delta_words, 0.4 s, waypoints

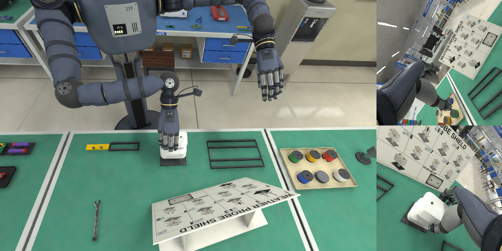R -13 600 375, 0 100 0, 7 0 -100, 71, tips 15 3 124, 21 90 126, 4 89 125, -13 87 121, -28 87 109. L 302 416 477, 27 90 -33, 15 30 94, 92, tips 15 6 124, 21 -101 125, 4 -100 126, -12 -101 122, -27 -97 106. Camera 763, 6 80 59, 100 -8 0

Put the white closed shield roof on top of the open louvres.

R down 8 near 1 tipnear 1 ccw 2 tipleft 3 close 14t500510501i500497501m500494499r500499500 L close 1t500500500i500500500m500500500r500500500l499497499
